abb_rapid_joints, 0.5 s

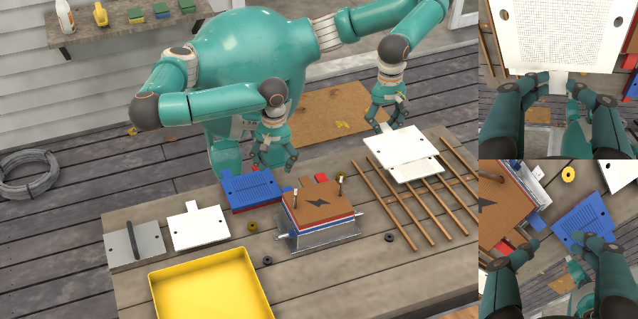R joints 125 57 -74 113 -74 92 29, 435 -75 142, 1 -1 -100, -58 -82 0, 48, tips 0 -38 146, 12 27 147, -12 27 146. L joints 149 83 -103 113 -64 88 -33, 455 234 198, 2 3 -100, 0 -100 -3, 21, tips 0 19 145, 12 -19 146, -12 -19 146. Torso joints 371. Base. Camera 1437 -438 1146, -71 19 -68, 31 95 -5
T_ROB_R: MoveAbsJ [125.1,57.4,-74.1,112.9,-74.0,92.2,29.3], vmax, fine, tool0;
T_ROB_R: g_MoveTo 47.8;
T_ROB_R: Set_thumb [0.0,-37.7,145.7];
T_ROB_R: Set_index [11.5,27.2,146.6];
T_ROB_R: Set_middle [-11.5,27.2,146.5];
T_ROB_L: MoveAbsJ [149.4,82.6,-102.8,113.1,-64.4,88.4,-33.5], vmax, fine, tool0;
T_ROB_L: g_MoveTo 21.3;
T_ROB_L: Set_thumb [0.0,19.0,145.1];
T_ROB_L: Set_index [11.5,-19.4,145.6];
T_ROB_L: Set_middle [-11.5,-19.4,145.9];
Set_torso [370.8];
Set_base [0.0,0.0,0.0];

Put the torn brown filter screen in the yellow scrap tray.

T_ROB_R: MoveAbsJ [124.8,47.9,-73.5,101.1,-76.8,94.5,5.5], vmax, fine, tool0;
T_ROB_R: g_MoveTo 26.8;
T_ROB_R: Set_thumb [0.0,-20.3,143.1];
T_ROB_R: Set_index [11.5,18.5,144.6];
T_ROB_R: Set_middle [-11.5,18.5,144.5];
T_ROB_L: MoveAbsJ [149.4,82.7,-102.8,113.1,-64.5,88.3,-33.5], vmax, fine, tool0;
T_ROB_L: g_MoveTo 6.3;
T_ROB_L: Set_thumb [0.0,-11.6,129.7];
T_ROB_L: Set_index [11.5,7.9,132.1];
T_ROB_L: Set_middle [-11.5,6.6,133.9];
Set_base [-0.1,0.0,0.0];
